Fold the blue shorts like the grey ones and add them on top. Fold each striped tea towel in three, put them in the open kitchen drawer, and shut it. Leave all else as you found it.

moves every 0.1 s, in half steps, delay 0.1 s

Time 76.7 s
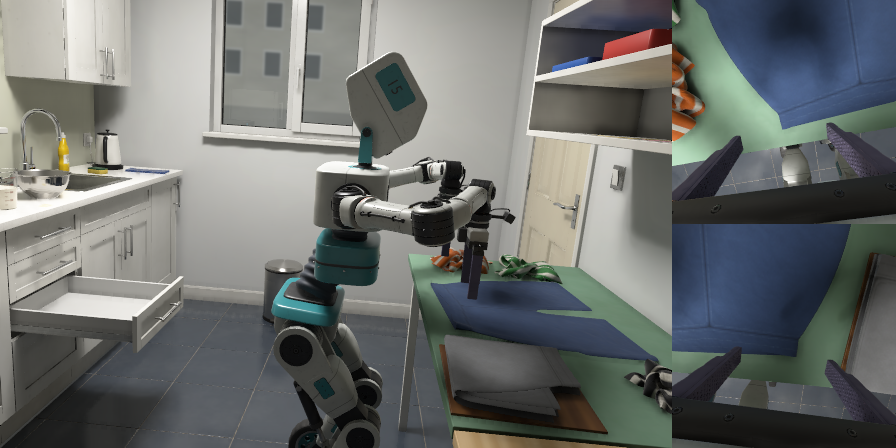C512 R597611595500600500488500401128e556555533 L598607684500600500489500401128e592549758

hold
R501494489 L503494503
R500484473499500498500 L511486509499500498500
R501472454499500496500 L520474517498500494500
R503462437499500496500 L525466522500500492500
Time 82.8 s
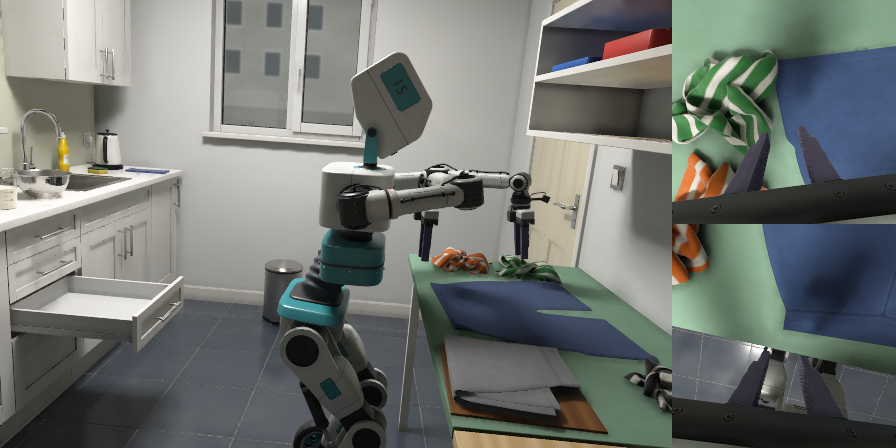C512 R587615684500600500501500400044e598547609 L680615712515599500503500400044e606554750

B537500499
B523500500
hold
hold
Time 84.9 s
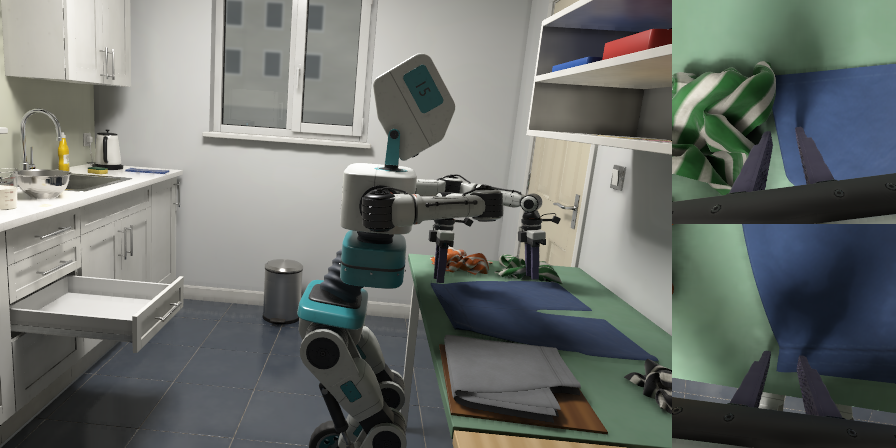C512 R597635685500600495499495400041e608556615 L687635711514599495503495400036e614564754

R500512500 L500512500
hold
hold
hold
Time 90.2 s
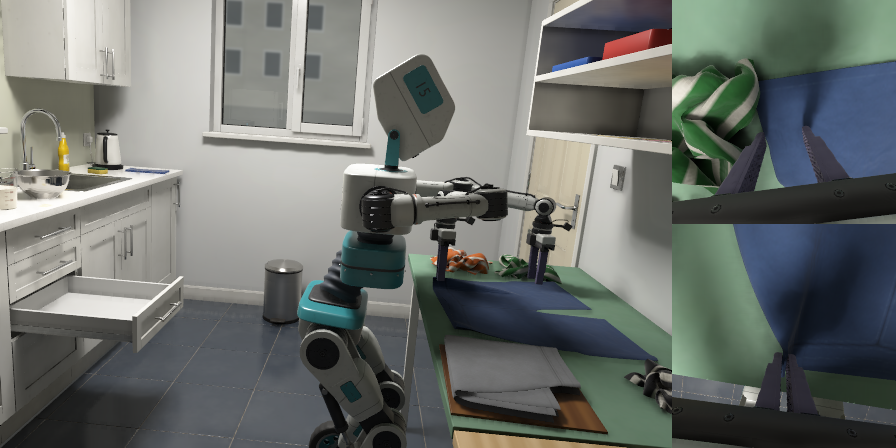C512 R597631678500600494499494400008e609553608 L687635705500600500504500400056e620564740

L500516500
hold
L500504500
L500504500
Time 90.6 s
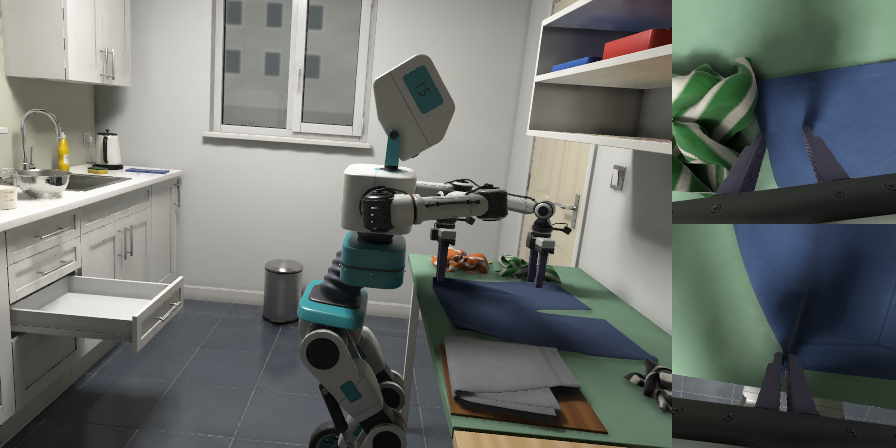C512 R597630678500600494499494400008e609553608 L687638705500600499504499400056e620565740

hold
L500504500501500502494
hold
L500504500502500499494
hold
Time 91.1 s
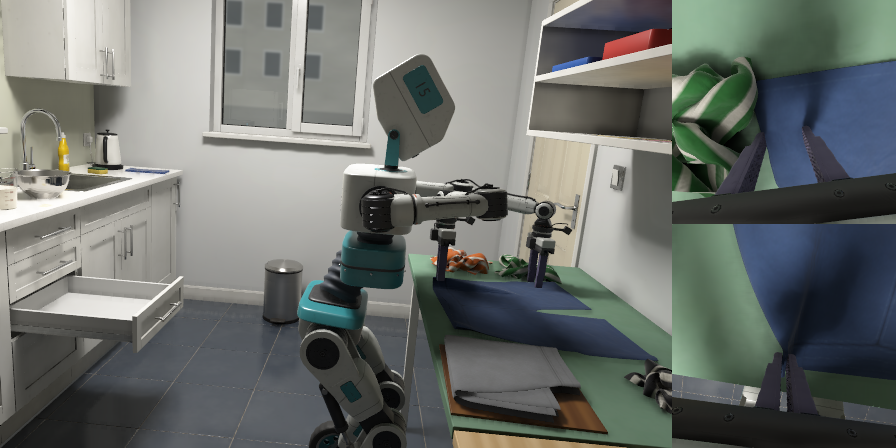C512 R597631678500600494499494400008e609553608 L687638705500600500504500400050e621565739

hold
hold
L500504500501498502494
hold
L500504500500500500500
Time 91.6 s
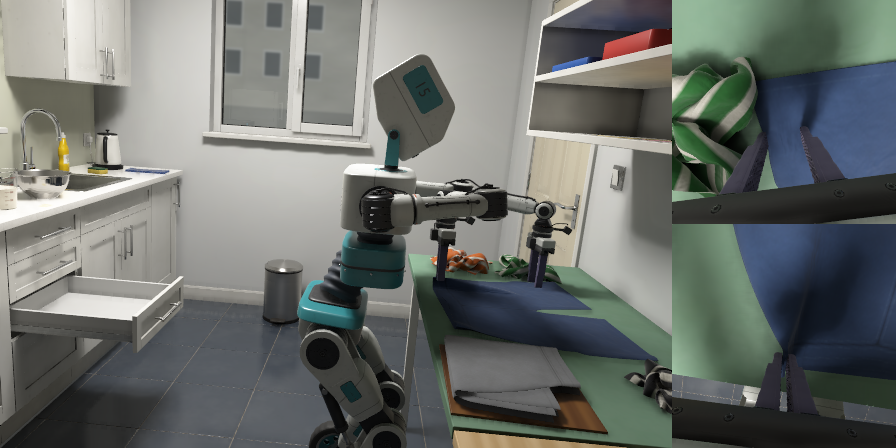C512 R597630678500600494499494400008e609553608 L687638705500600500505500400044e621565739

hold
L501504502500500500494
hold
hold
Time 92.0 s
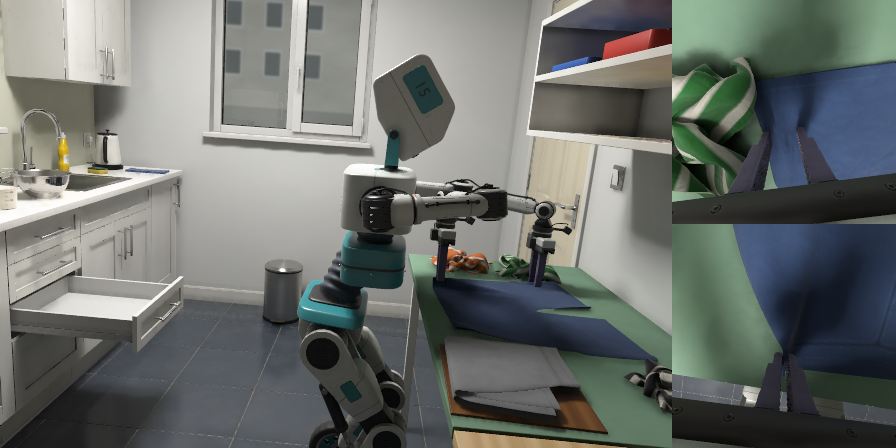C512 R597630678500600494499494400008e609553608 L687638705500600499504499400039e621565739

hold
L500504500502500499494
hold
hold
hold
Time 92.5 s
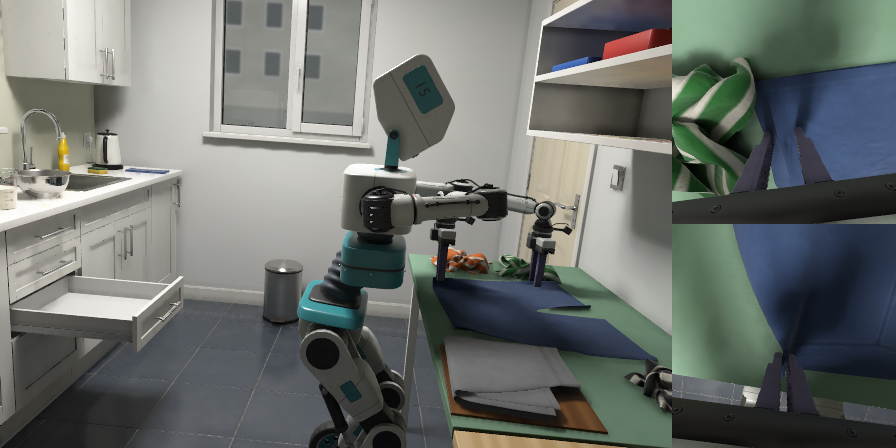C512 R597630678500600494499494400008e609553608 L687637704500600500504500400033e621565739

L500504500500500500494
hold
hold
hold
L500504500500500500494
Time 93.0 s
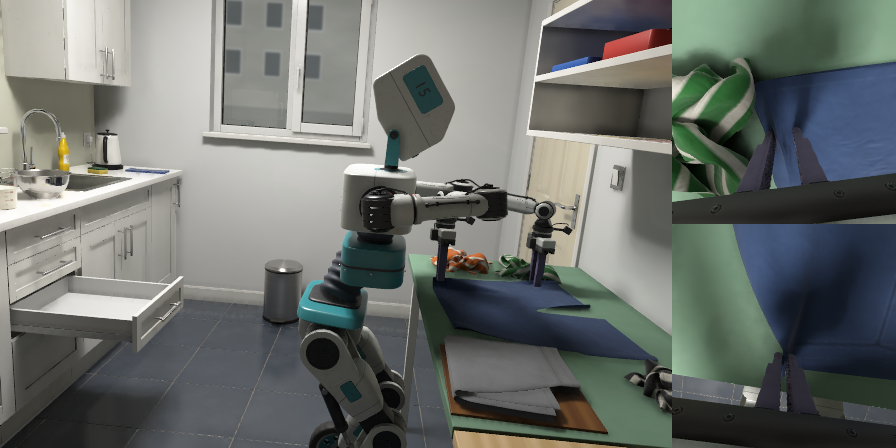C512 R597630678500600494499494400008e609553608 L687637704500600500504500400027e621565739

hold
hold
hold
L500504500501500502493
hold
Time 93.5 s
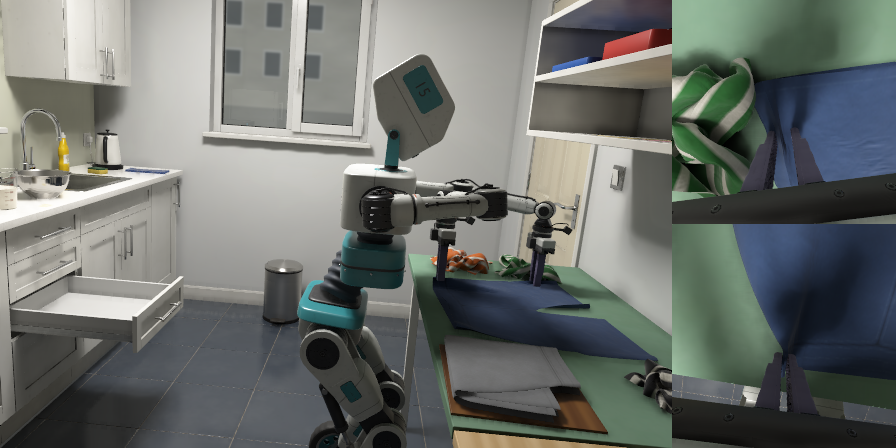C512 R597630678500600494499494400008e609553608 L687637705500600500504500400016e621565739

L499504498500500500500
hold
L499504498500500500494
hold
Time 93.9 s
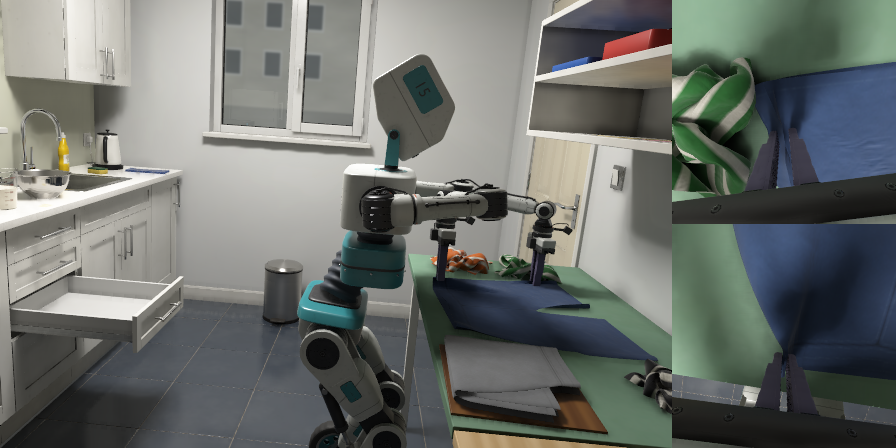C512 R597630678500600494499494400008e609553608 L687637705500600500504500400011e621565739

hold
hold
L499504496498500501497
hold
hold
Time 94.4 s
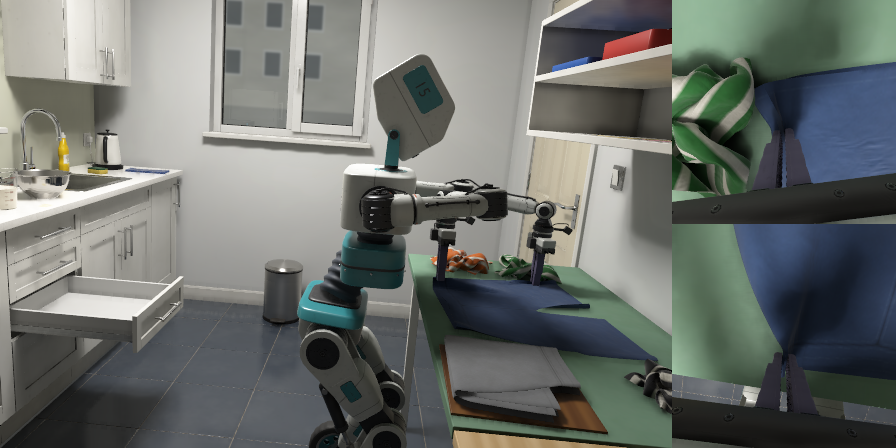C512 R597630678500600494499494400008e609553608 L687637704500600500505500400006e621565739

hold
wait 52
R500496494502500499500 L500498485499502498500
R501492489 L499488473
R500486485504500501500 L500478463499502496495
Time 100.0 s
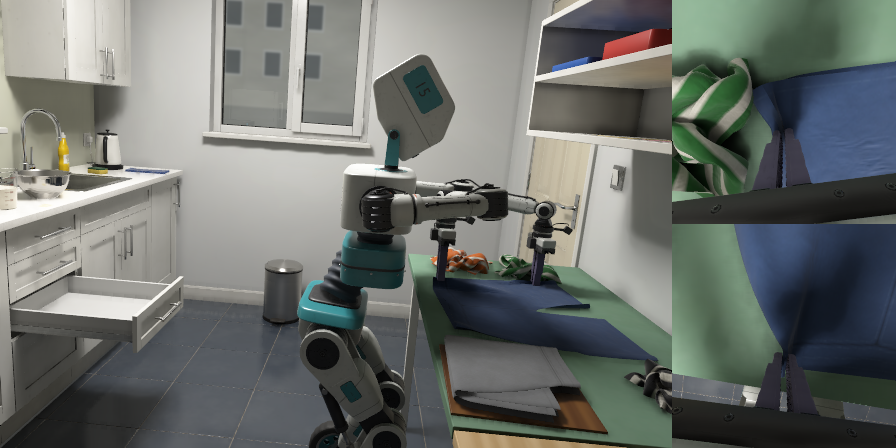C512 R597630677500600495499495400008e609553607 L687637702501600500504500400005e621564738

R501484481506500500500e501500483 L500470458498502494500e504480486
R500484479506500500500e503494466 L501470454498502494500e506478484
R500484477504500501500e501488466 L501470454498502494500
R501480475502500501500 L499468454498502494500
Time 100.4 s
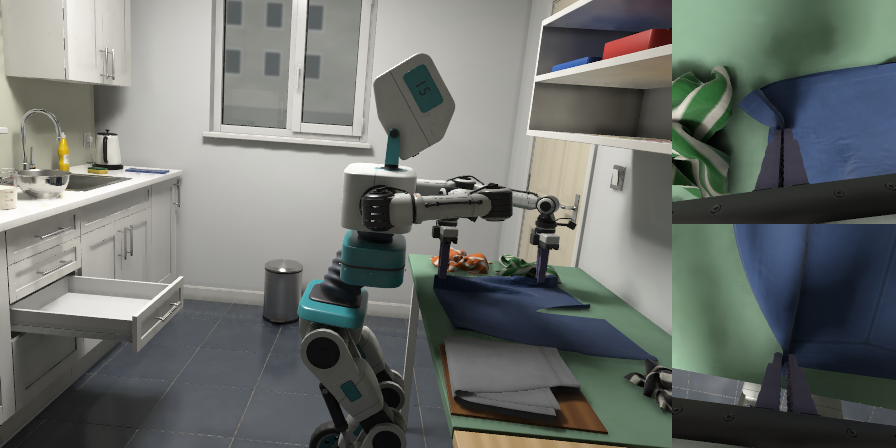C512 R597626673500600500499500400008e610551599 L687630692505600499502499400002e622561735

R500478473 L499466454498500492500
R500478471 L500466456497500490500
R500478471 L500466456497502490500
R499476469 L500466456498502492500
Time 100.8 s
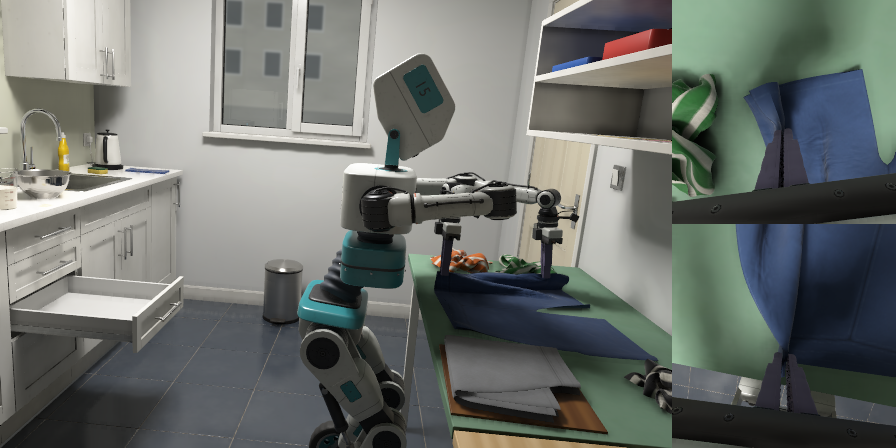C512 R597621667500600500499500400008e610549592 L687623683511599498502497400002e622557733

R499476469 L500466456498502492500
R500476471 L500466456497502490500
R500478471 L500466456495502491500
R500478471 L502466456495502491500
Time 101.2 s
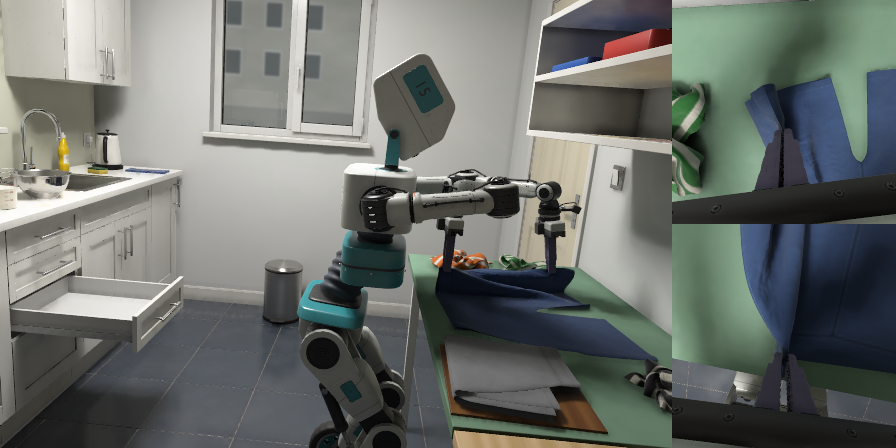C512 R597616660500600500499500400008e609546586 L687615673518598495500495400002e623554730

R499478469 L502466456497502490500e499476484
R501480468 L499470452497502490500
R501482466 L498476451497502490500
R500486465 L500482448496502493500
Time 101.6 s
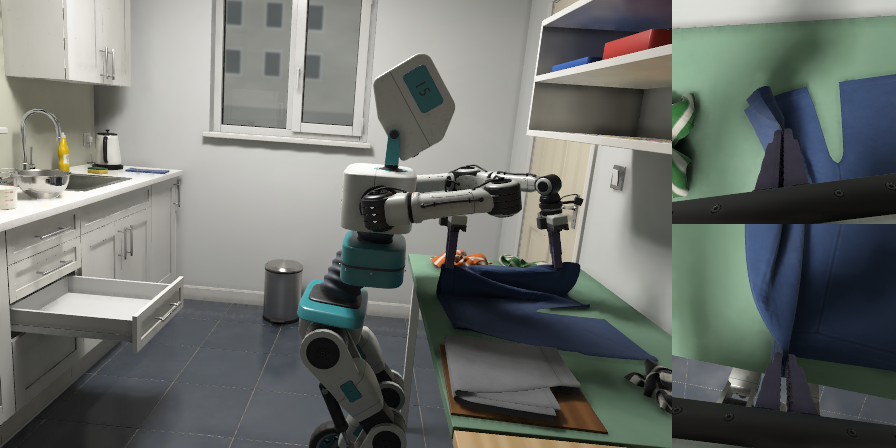C512 R597612653500600500499500400008e607545578 L687609663525597493498493400002e623550725

R500490463 L502484448496504493500
R500492465 L501484446495504491500
R498490465 L501484446493502492500
R498490463 L501484446493502492500
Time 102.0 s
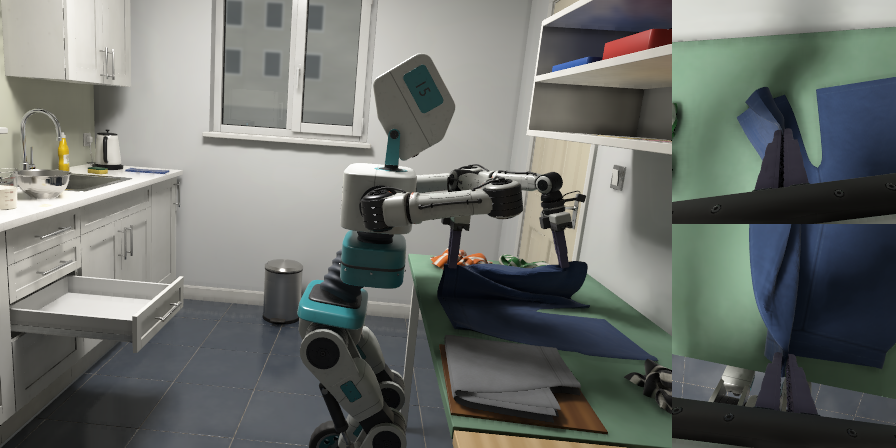C512 R597609645500600500499500400008e605544570 L688605651530595489496490401002e624550719

R500492463 L501484446495502491500
R500492463 L499486446495502491500
R500490463 L499486446495502491500e497490470
R500490465 L499484446495504491500e497488468
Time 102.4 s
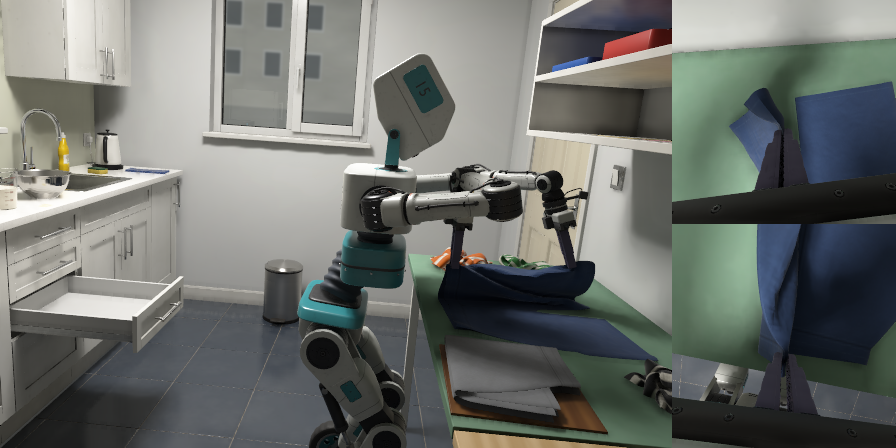C512 R597608637500600500499500400008e601545562 L688602639536592486494487401002e623548712

R500490465 L500484448496504493500
R499492469 L500488456496502495500
R500494477e486494479 L501492466496502495500
R501498489 L501494483
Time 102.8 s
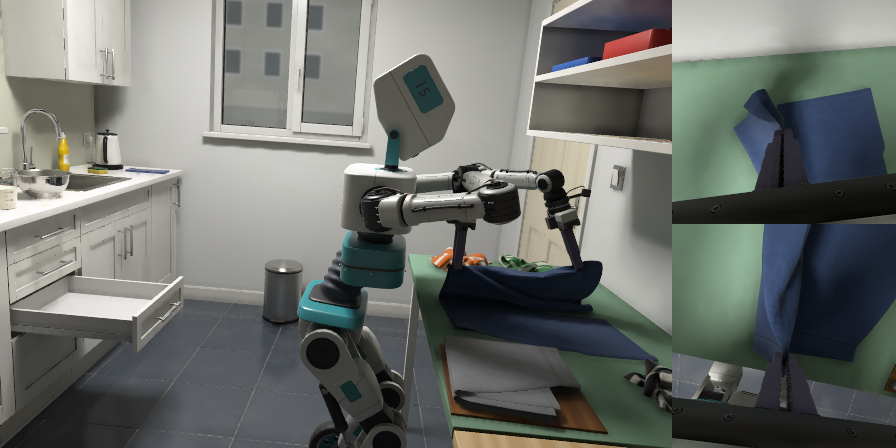C512 R597606630500600500499500400008e597544555 L687600629539590483491485402002e623547705

L501498496498500499500
R500500500
hold
hold
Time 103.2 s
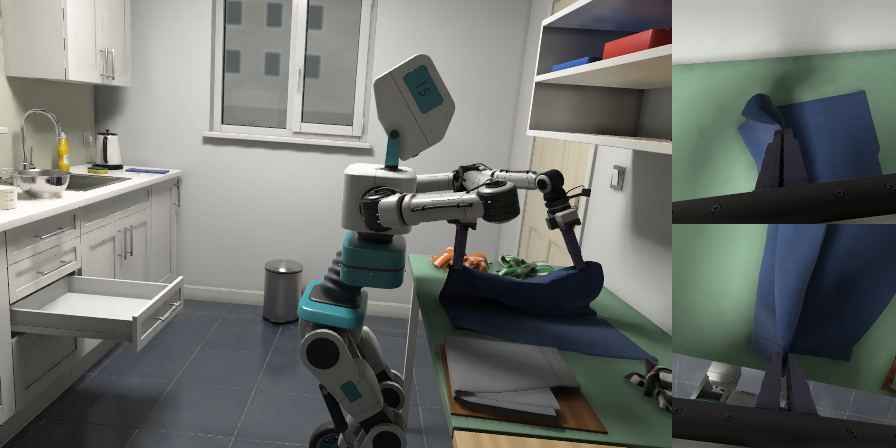C512 R597606630500600500499500400008e597544555 L688599629540590482491484402002e623548705

hold
hold
hold
hold
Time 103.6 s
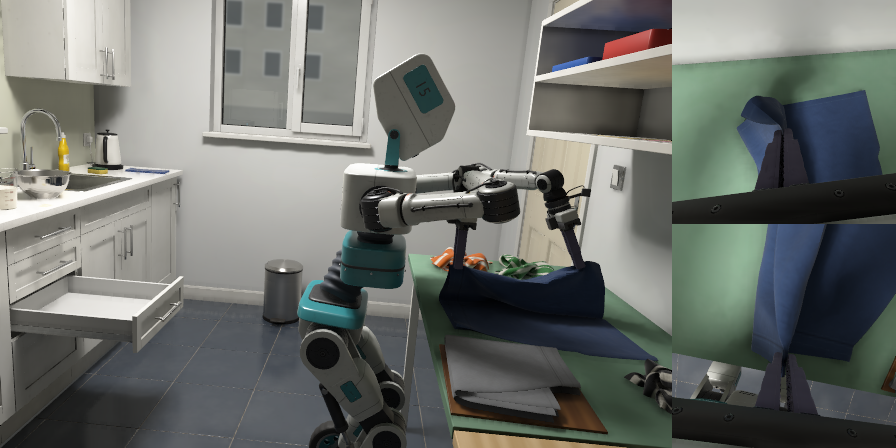C512 R597606630500600500499500400008e597544555 L688599629540590482491484402002e623548705

hold
hold
hold
hold
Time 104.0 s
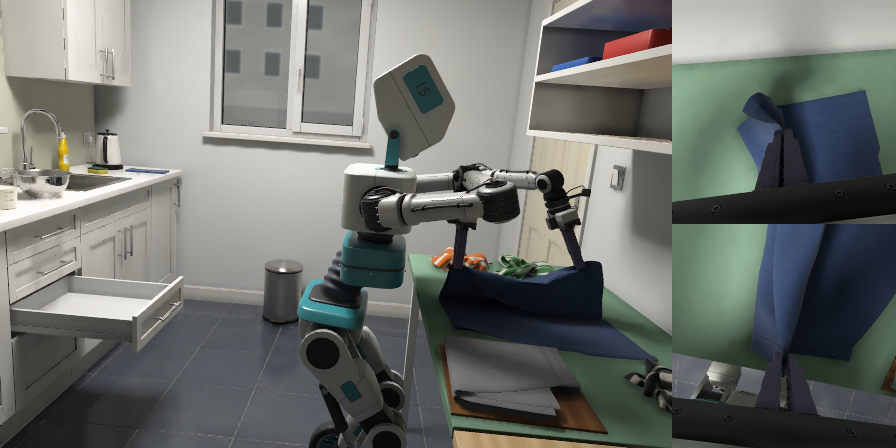C512 R597606630500600500499500400008e597544555 L688599629540590482491484402002e623548705

hold
hold
hold
hold
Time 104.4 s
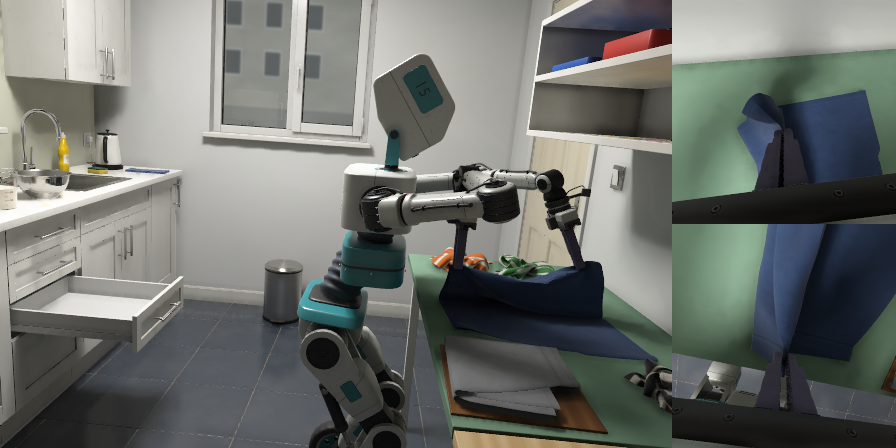C512 R597606630500600500499500400008e597544555 L688599629540590482491484402002e623548705

hold
hold
hold
hold
